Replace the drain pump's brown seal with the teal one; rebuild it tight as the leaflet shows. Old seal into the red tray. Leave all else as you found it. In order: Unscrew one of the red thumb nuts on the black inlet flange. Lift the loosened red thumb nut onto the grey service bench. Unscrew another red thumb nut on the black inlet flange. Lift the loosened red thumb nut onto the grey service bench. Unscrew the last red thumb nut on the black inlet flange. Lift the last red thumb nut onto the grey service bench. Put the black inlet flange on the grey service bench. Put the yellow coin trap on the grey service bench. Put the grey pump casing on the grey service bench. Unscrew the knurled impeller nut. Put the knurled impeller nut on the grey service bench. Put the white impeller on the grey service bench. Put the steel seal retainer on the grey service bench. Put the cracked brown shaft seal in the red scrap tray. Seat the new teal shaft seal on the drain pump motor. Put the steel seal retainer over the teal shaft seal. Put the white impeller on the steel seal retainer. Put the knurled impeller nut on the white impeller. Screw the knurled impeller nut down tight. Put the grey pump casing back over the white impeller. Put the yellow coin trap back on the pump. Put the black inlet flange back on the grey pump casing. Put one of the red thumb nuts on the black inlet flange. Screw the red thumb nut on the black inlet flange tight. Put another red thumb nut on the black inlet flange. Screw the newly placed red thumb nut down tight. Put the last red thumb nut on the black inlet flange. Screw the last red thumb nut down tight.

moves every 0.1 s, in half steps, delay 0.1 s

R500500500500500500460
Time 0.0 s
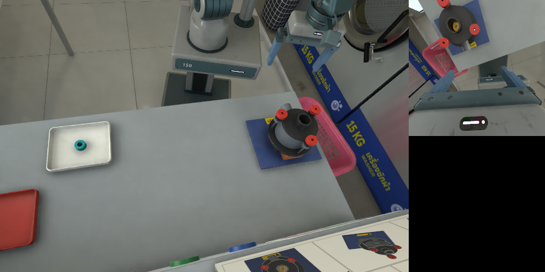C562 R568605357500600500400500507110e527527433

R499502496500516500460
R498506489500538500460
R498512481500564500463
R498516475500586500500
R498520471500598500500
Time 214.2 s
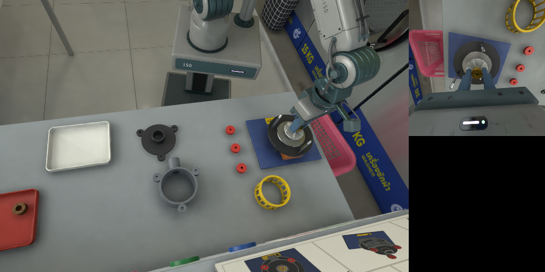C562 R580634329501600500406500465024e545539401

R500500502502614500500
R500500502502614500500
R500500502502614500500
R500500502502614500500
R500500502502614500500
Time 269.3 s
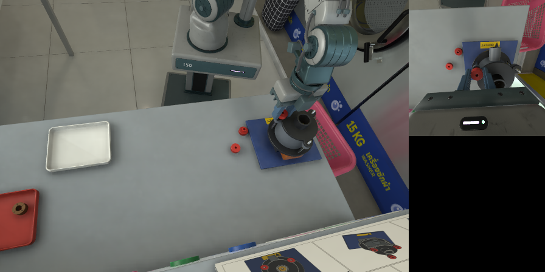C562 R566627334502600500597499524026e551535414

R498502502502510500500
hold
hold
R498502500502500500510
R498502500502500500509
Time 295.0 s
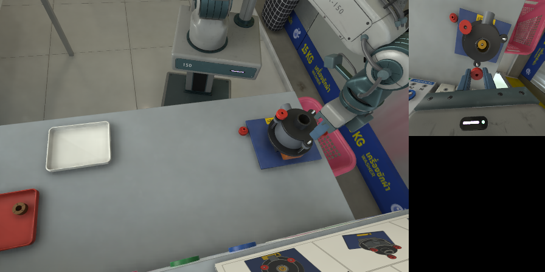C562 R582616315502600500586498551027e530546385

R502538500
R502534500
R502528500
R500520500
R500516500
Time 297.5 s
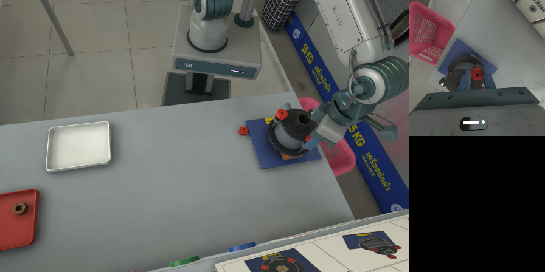C562 R583627315501600499434500425027e545545391

R497502503502614498500
R497502503502614498500
R499502504502614498500
R499502504502614498500e528504511
R499502504502614498500
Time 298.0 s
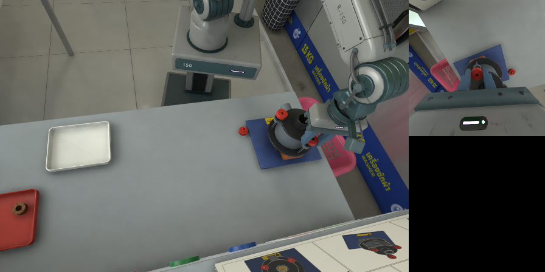C562 R583627314501600499402501520027e551545394

R500502502502614498500
R500502502502614498500
R500502502502616498500
R498502502502616498500
R498502502502614498500
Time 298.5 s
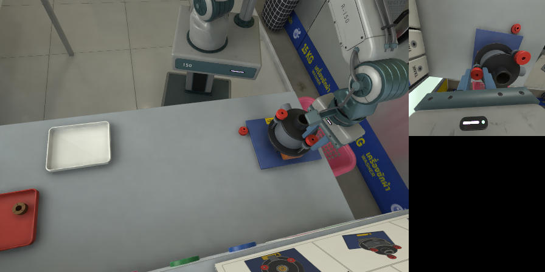C562 R583627315501600500478501598027e558546397

R498502502502614500500
R500502502502614500500
R500502502504614501500
R500502502504610499500
R498502502502596498500
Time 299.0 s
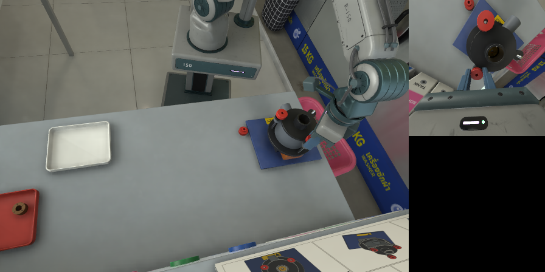C562 R583627315501600499573500568027e565548399

R498502502502578498500
R498502502502550498500e520510503
R498502502502526498500
R498502502502510500500
hold
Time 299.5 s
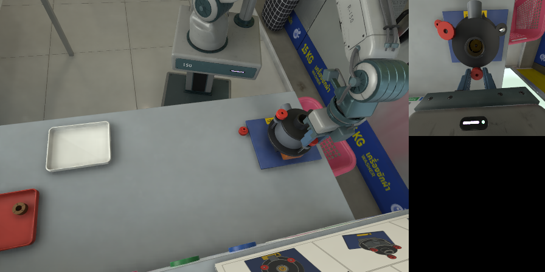C562 R583627315501600499597499525027e569550400

hold
R498502502502500500510
R498502502502500500509
hold
hold
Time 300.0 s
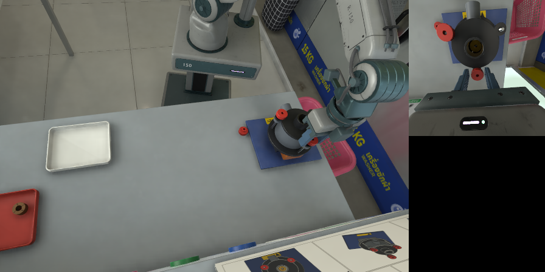C562 R583627315501600500597499522036e569550400

R500500500500490498500
R500500500500452498500
R500498500500412500500
R500498500498390500500
R500500500498386500500
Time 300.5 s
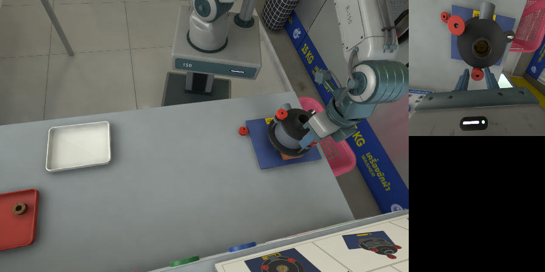C562 R583627315501600500579499562036e565548399

R500500500498386500500
R500500500498386500500
R500498500500386500500
R500498500500386500500
R500500500500386500500
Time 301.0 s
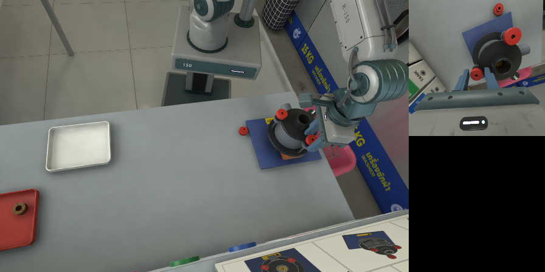C562 R583627315501600500486500599036e558546396

R500500500498386498500
R500498500498386498500
R500500500498386500500
R500500500500386500500
R498500500500386500500
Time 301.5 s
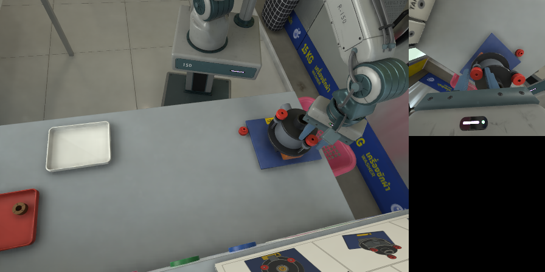C562 R583627315501600500412501547036e552545395

R498500500498388500500
R500500500498388500500e485498494
R500498500498386500500
R500500500498386500500
R500500502498386500500
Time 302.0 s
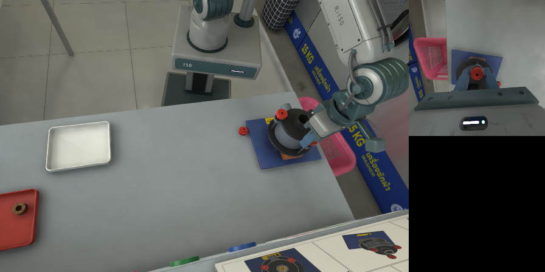C562 R583627315501600500415501447036e547545392

R500500500500386502500
R500498500500386502500
R498500500498386500500
R500500500498386500500
R500500500498386500500
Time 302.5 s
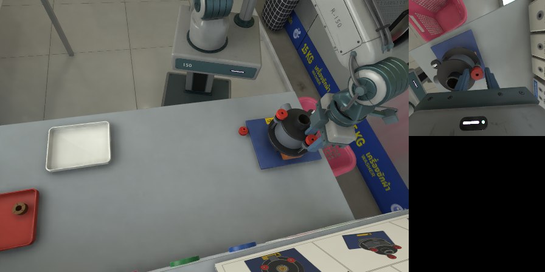C562 R583627315501600500503500400036e542545389

R500500500500386500500
R498500500500386500500
R500500500498386500500
R500500500498386500500
R500498500498386500500
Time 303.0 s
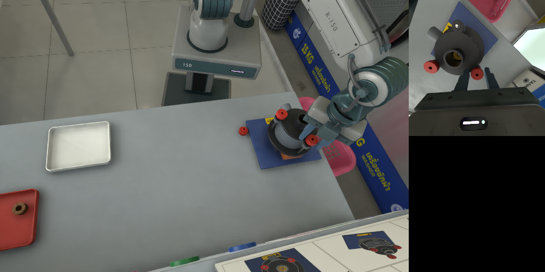C562 R583627315501600500588499452036e536546386

R500500500500390500500e484506490
R500500500500404500500
R500500500498422500500
R500500500498450500500
R500500500500474500500
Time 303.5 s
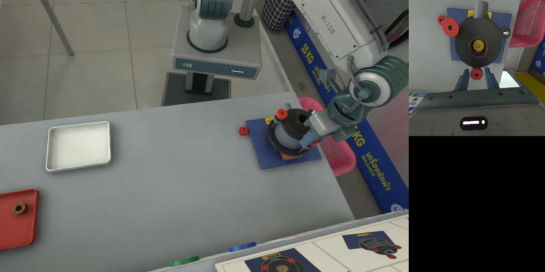C562 R583627315501600500589499545036e530548383

hold
hold
hold
R500500500500500500464
hold
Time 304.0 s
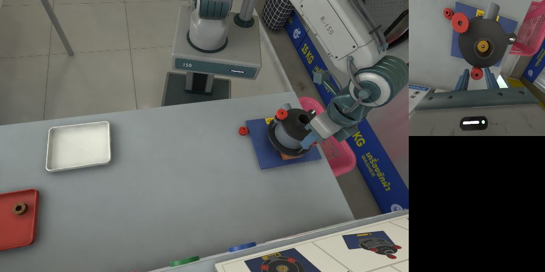C562 R583627315501600500586499551036e530548383

hold
hold
R500500502500526500500
R500500502500570500500
R500500502502602500500
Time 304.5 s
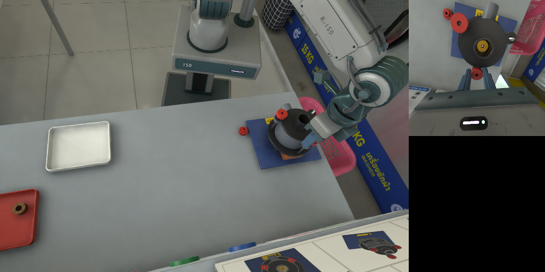C562 R583627315501600500589499545026e531548383

R500500502502612500500
R500500502502614500500
R500500502502614498500
R500500502502614498500
R500500502502614498500
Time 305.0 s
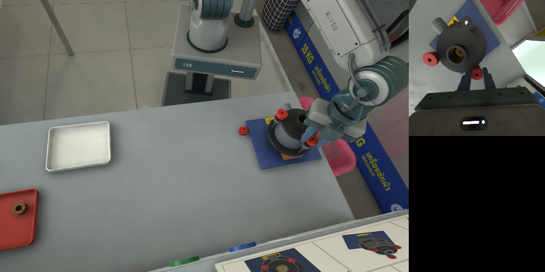C562 R583627315501600500581499442026e537546387

R500500502502614500500
R500500502502614500500
R500500502502614498500
R500500502502614498500
R498500502504614499500
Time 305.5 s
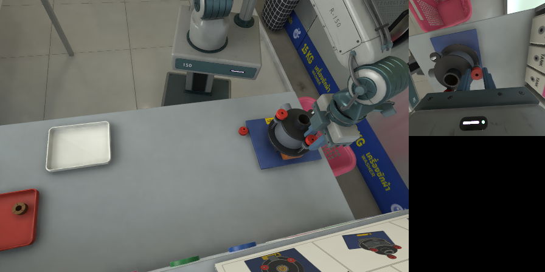C562 R583627315501600499490499400026e543545390

R498500502504614499500
R498500502504614499500
R500500502502614498500
R500500502502614498500
R500500502502614498500e526502510
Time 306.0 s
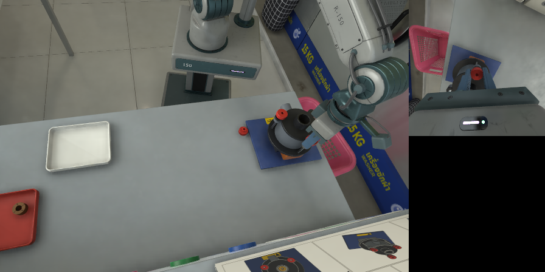C562 R583627315501600499409500458026e548545393

R500500502502614498500
R500500502502614498500
R500500502502614498500
R498500502502614498500
R498500502502614498500
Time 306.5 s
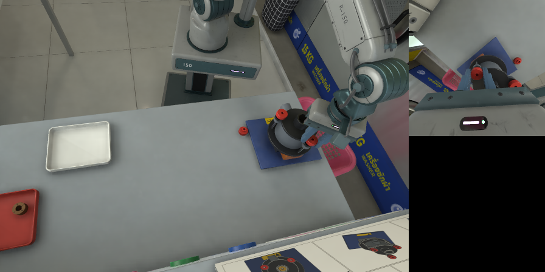C562 R583627315500600499413501549026e553545395

R498500502502614498500
R498500502502614498500
R498500502502616498500
R498500502502616500500
R498500502502614500500
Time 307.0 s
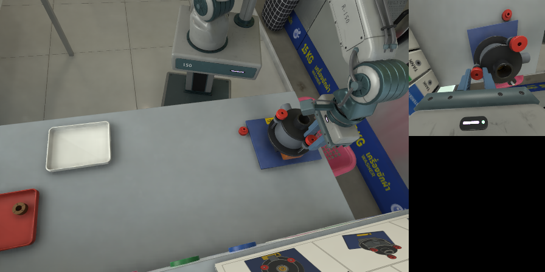C562 R583627315501600500499500600026e559546397

R498500502502614500500e531512509
R498500502504614501500
R498500502504604499500
R498500502502588498500
R498500502502564498500
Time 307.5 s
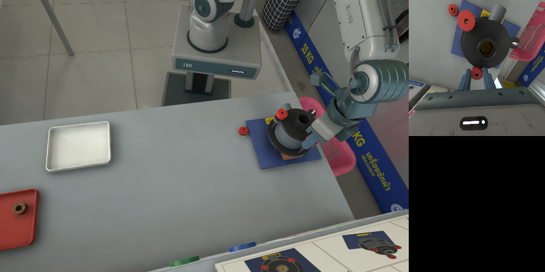C562 R583627315501600500585499553026e566549400

R498500502502538498500
R498500502502516498500
hold
hold
R498500502502500500510
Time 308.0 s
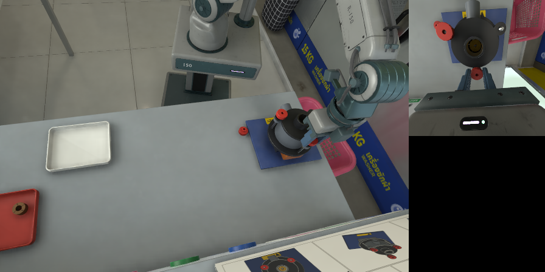C562 R583627315501600500597499523026e568550400

R498500502502500500509
hold
R500500500500498498500
R500500500500492498500
R500500500500454500500
